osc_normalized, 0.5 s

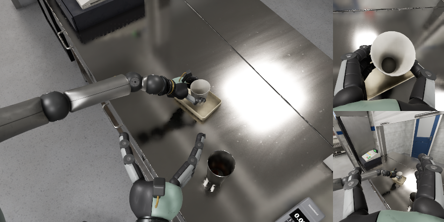R 508 -54 560, 60 79 -7, 79 -61 -3, 126, tips 0 -75 145, 23 74 147, 0 74 147, -23 74 147. L 865 253 77, 79 -20 -58, -24 -97 0, 63, tips 0 46 145, 23 -33 147, 0 -34 147, -23 -30 146. Camera 402 -251 1069, 26 43 -86, 84 -54 -1

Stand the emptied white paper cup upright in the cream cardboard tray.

[0.000, 0.000, 0.000, 0.000, 0.000, 0.000, -1.00, 0.000, 0.000, 0.000, 0.000, 0.000, 0.000, 0.000, 0.000, 0.000, 0.000, 0.000, 0.000, -0.002, 0.000, -0.003, 0.000, 0.000, 0.000, -0.04, 0.000, 0.029, 0.000, 0.000, -0.026, 0.003, 0.000, -0.018, 0.001, 0.000, -0.014, 0.001]
